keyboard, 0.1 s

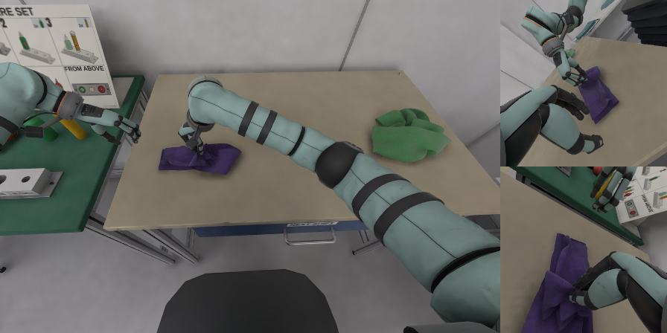R -144 448 352, 15 98 -9, -84 17 51, 1, tips 15 29 105, 18 42 105, 4 42 105. L -331 412 357, 14 99 1, -98 14 -11, 37, tips 13 -15 104, 18 -64 105, 3 -64 105. Base. Head -3 49. Camera 629, 1 83 55, 100 -1 0

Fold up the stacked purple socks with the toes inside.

R> a4 f4 w2 q1 x1 L> x1
